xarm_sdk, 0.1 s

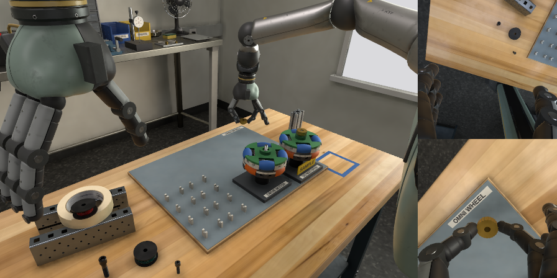R 617 -437 68, 1 1 -100, -80 -60 -1, 24, tips 0 -22 145, 23 81 144, 0 20 146, -23 85 142. L 430 278 338, 0 0 -100, 0 -100 0, 126, tips 0 76 145, 23 -74 147, 0 -74 147, -23 -74 147. Base. Camera 168 413 513, 51 -71 -49, -81 -58 0
right.set_servo_cartesian([616.6, -437.2, 67.6, -179.4, -0.1, -53.1])
right.set_gripper_position(164)
right.move_thumb(0.0, -21.7, 144.5)
right.move_index(23.0, 80.8, 143.9)
right.move_middle(0.0, 20.2, 146.0)
right.move_ring(-23.0, 84.5, 142.4)
left.set_servo_cartesian([430.5, 277.8, 337.8, -180.0, 0.1, 0.0])
left.set_gripper_position(850)
left.move_thumb(0.0, 75.7, 144.9)
left.move_index(23.0, -74.1, 146.5)
left.move_middle(0.0, -74.1, 146.5)
left.move_ring(-23.0, -74.1, 146.5)
base.move(0.0, 0.0, 0.0)

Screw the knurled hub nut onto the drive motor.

right.set_servo_cartesian([590.8, -407.1, 100.1, -179.4, 0.0, -41.5])
right.set_gripper_position(66)
right.move_thumb(0.0, -11.6, 141.2)
right.move_index(23.0, 79.9, 144.4)
right.move_middle(0.0, 4.7, 140.7)
right.move_ring(-23.0, 83.4, 143.1)
left.set_servo_cartesian([430.0, 278.0, 337.9, -180.1, 0.1, 0.0])
